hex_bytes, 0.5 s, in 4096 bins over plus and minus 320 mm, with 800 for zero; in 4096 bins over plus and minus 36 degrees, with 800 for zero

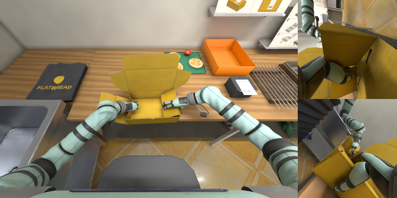R 122 563 324, -27 95 14, -96 -28 -1, 69, tips 13 2 106, 18 83 106, 3 85 106. L -93 579 357, -8 75 65, -99 -1 -11, 0, tips 15 -34 103, 17 -44 106, 2 -41 104. Base. Head 0 52. Camera 1426, 0 82 57, 100 0 0

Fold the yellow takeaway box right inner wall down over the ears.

7D27DC81993B75376133A80180D7FB7FE7FA8008007F7801800800800800800800FFF800800800800800800800800800800800800800800
